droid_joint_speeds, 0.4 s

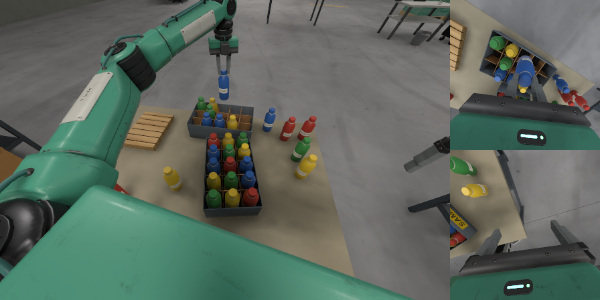R joints 137 75 -118 122 -71 99 -134, 432 -384 297, 0 0 -100, 0 -100 0, 110. L joints 97 24 -80 51 87 -103 56, 774 240 287, 0 -1 -100, 47 -88 1, 28. Torso joints 584. Base. Head 18 51. Camera 127 22 588, 59 19 -78, 31 -95 0

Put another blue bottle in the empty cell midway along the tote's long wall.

[0.00, 0.00, 0.00, 0.00, 0.00, 0.00, 0.00, 0.00, -0.22, 0.08, -0.08, 0.17, -0.03, 0.24, 0.07, 1.00, -0.001, 0.000, 0.000, 0.000, 0.00, 0.00]
